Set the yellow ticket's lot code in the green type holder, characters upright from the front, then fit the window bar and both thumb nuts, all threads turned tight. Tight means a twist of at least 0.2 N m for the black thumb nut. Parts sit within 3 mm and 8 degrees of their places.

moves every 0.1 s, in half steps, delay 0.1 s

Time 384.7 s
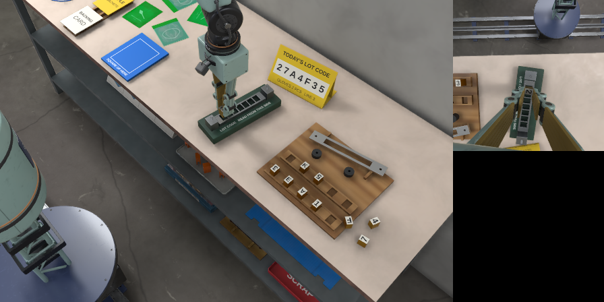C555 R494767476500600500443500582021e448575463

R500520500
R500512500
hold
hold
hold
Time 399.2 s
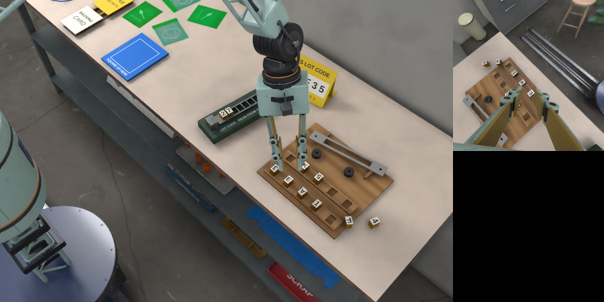C555 R537761423513593466402517508035e460585444

R522514470472432507500
R520526473476438508500
R515538478481452506500
R507542486488468504500
R502538494493484502500
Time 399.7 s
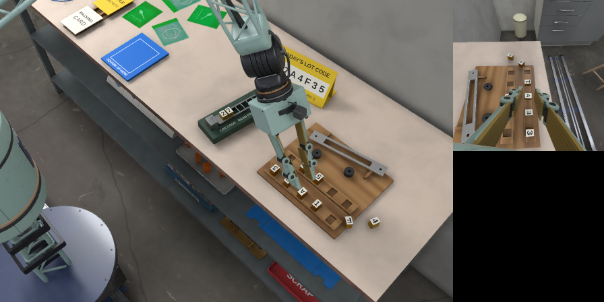C555 R544766414533585458419503442035e463589443

R498528499498494499500
R497516501
R498508499
hold
hold
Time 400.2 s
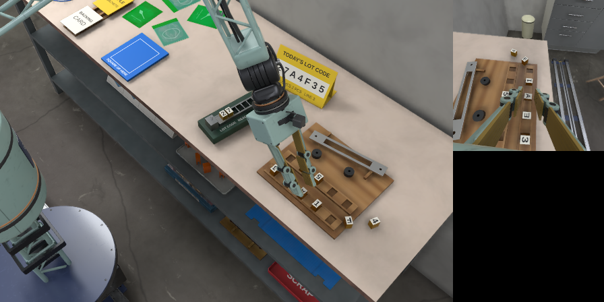C555 R545772413535584458424500436035e466594443

hold
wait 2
R497502501
R497508501497502501500
R498516499
R500520500500500500500
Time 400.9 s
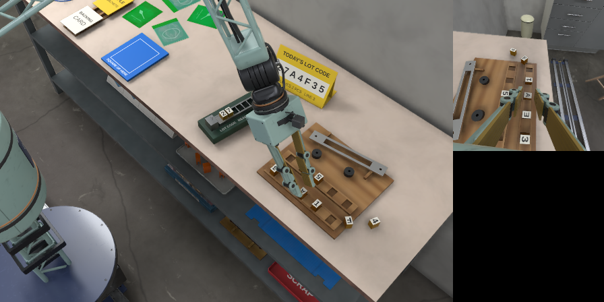C555 R545773413535584458423500436035e467595443

R500516500
R500508500500500500482
R500504500500500500500
hold
hold
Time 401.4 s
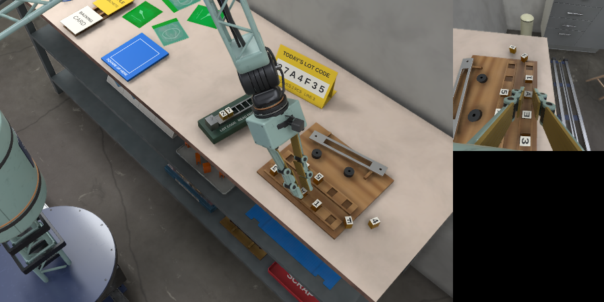C555 R544776413535584458423500436022e468597444

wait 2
R500498500500500500492
R500494500
R500484500
R499462502
R496442505500504500500
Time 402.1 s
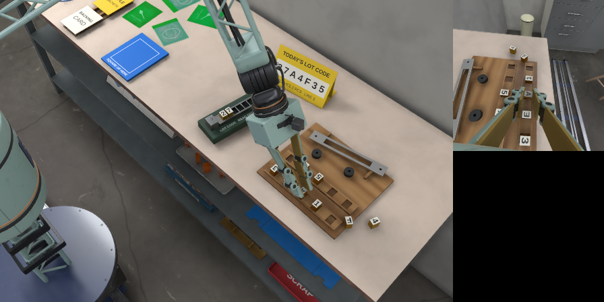C555 R545775413535584458423500436021e468596443

R485430522501514498500
R475430544498526495504
R456448573495544492500
R441470598495560490500
R434488610493570489500
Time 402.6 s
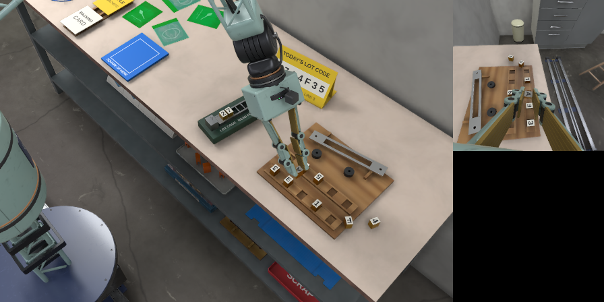C555 R539758422530582452412504452021e459585452

R430498615497576490500
R429504617501578492500
R428504616506582496500
R427504618511584500500
R427506618514586503500
